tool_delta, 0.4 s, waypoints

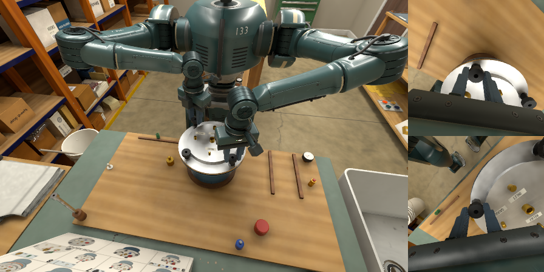R -37 476 523, 0 100 0, 76 0 -65, 29. L 84 481 351, 0 100 0, -98 0 -17, 29. Base. Camera 676, -1 74 68, 100 1 0

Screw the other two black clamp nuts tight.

R500500505500500500495 L500500500500500500496
